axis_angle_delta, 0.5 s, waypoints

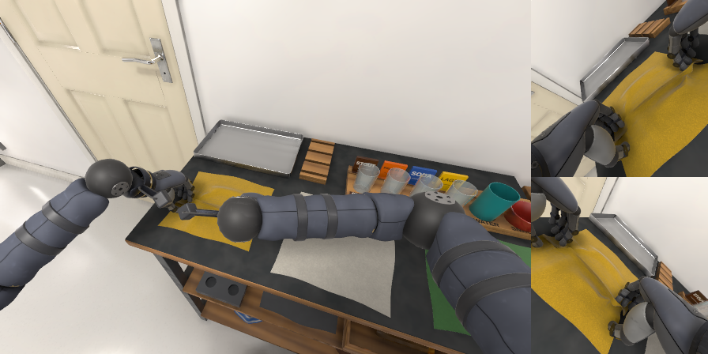R 448 91 15, 3 1 -100, 100 0 3, 35, tips 15 24 124, 21 75 125, 4 74 125, -13 75 122, -28 76 110. L 494 281 15, 3 -1 -100, -94 34 -3, 27, tips 14 -28 124, 21 -70 126, 4 -70 125, -12 -70 122, -27 -71 109. Base. Head 7 46. Camera 130 9 522, 69 8 -72, 12 -99 0

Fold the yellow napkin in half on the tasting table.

right position: -1.5 0.3 -0.3; rotation: -0.37 0.83 -0.42 0.5; gripper: 5.0; thumb: 0.1 -1.6 0.1; index: 0.0 0.0 0.0; middle: 0.0 0.0 0.0; ring: 0.0 0.0 0.0; little: 0.0 0.0 0.0
left position: -0.9 0.1 -0.3; rotation: -0.08 0.99 -0.08 0.7; gripper: 3.3; thumb: 0.1 0.7 0.2; index: 0.0 0.1 0.0; middle: 0.0 0.1 0.0; ring: 0.0 0.0 0.0; little: 0.0 0.0 0.0
base: 0.0 0.0 0.0
